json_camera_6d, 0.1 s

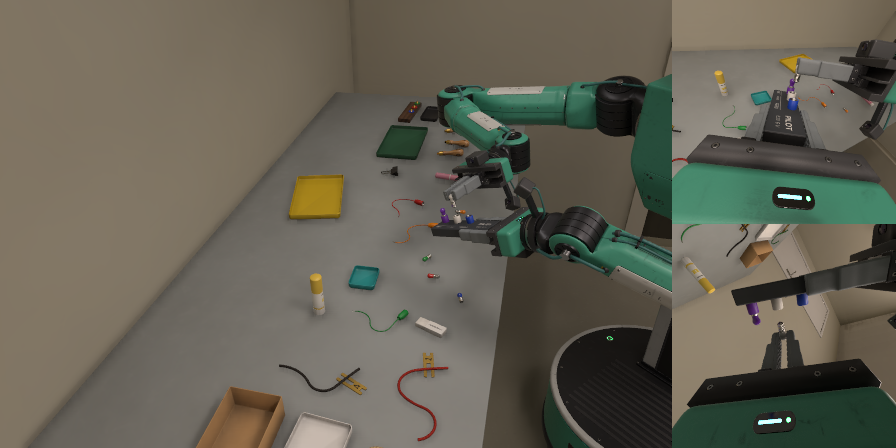R 229 -59 1113, -72 44 -53, 60 2 -80, 9. L 263 9 1081, -60 -4 80, 74 -41 53, 43. Camera 832, -7 -83 -55
{"right": {"position": [0.229, -0.059, 1.113], "rotation": [0.348, 0.896, 0.278, 0.600, 0.015, -0.800], "gripper": 0.009}, "left": {"position": [0.263, 0.009, 1.081], "rotation": [-0.310, -0.911, -0.273, 0.740, -0.412, 0.532], "gripper": 0.043}}

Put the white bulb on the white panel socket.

{"right": {"position": [0.228, -0.054, 1.111], "rotation": [0.344, 0.898, 0.275, 0.601, 0.014, -0.799], "gripper": 0.000}, "left": {"position": [0.264, 0.009, 1.081], "rotation": [-0.310, -0.911, -0.273, 0.740, -0.411, 0.532], "gripper": 0.033}}
